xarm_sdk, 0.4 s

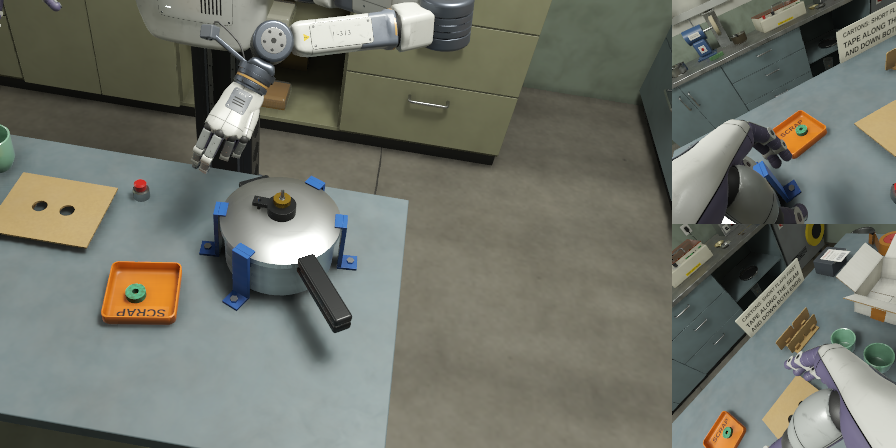R 483 -177 1155, 57 59 -58, 49 -80 -33, 96, tips 15 -12 123, 21 106 124, 4 106 125, -13 107 122, -28 104 102. L 514 132 964, 9 -31 -95, -99 9 -13, 48, tips 16 -15 124, 23 -78 125, 6 -78 125, -9 -40 66, -21 -39 59. Camera 1412 413 1777, -69 -3 -72, -14 99 9
right.set_servo_cartesian([482.6, -176.7, 1154.8, -150.0, -48.3, 8.4])
right.set_gripper_position(850)
right.move_thumb(14.9, -12.0, 123.1)
right.move_index(21.1, 105.6, 124.2)
right.move_middle(3.9, 106.3, 125.3)
right.move_ring(-12.5, 106.7, 121.6)
right.move_little(-28.1, 104.4, 102.2)
left.set_servo_cartesian([513.9, 132.2, 963.9, -172.3, -17.1, -97.5])
left.set_gripper_position(428)
left.move_thumb(15.5, -15.1, 124.1)
left.move_index(23.4, -78.5, 125.1)
left.move_middle(6.0, -78.4, 125.0)
left.move_ring(-9.5, -39.9, 65.7)
left.move_little(-21.4, -39.4, 59.5)

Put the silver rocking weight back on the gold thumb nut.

right.set_servo_cartesian([482.7, -176.6, 1154.8, -150.0, -48.3, 8.4])
left.set_servo_cartesian([492.5, 81.2, 936.7, -173.6, -24.4, -80.3])
left.set_gripper_position(425)
left.move_thumb(15.4, -15.4, 124.2)
left.move_index(23.4, -78.0, 125.1)
left.move_middle(6.0, -77.9, 125.0)
left.move_ring(-9.4, -39.9, 65.8)
left.move_little(-21.3, -39.5, 59.5)
